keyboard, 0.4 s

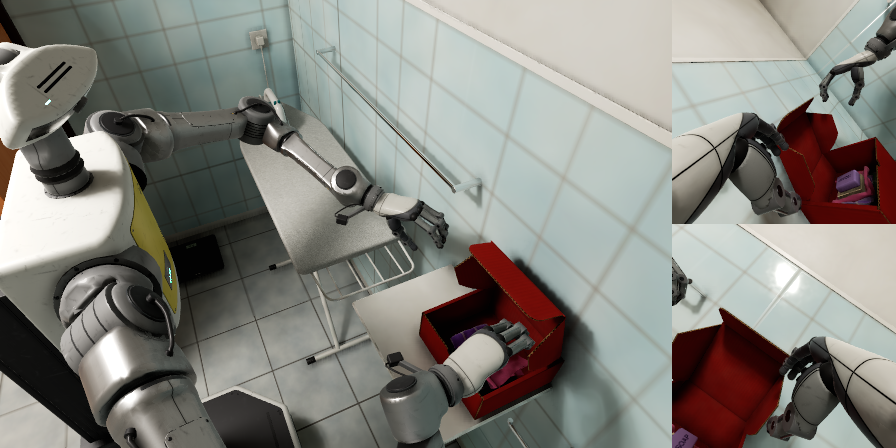R 260 726 396, 63 69 36, 60 -72 34, 63, tips 12 11 134, 25 90 135, 7 91 135, -11 91 132. L 168 739 677, 55 77 -33, -66 64 38, 64, tips 12 -11 134, 25 -91 136, 7 -91 135, -11 -92 131. Base. Camera 999, -4 70 71, 100 6 0

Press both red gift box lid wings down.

R> d10 s16 k1 q1 j3 z3 thumb 0 -1 0 index 0 1 0 ring 0 1 0
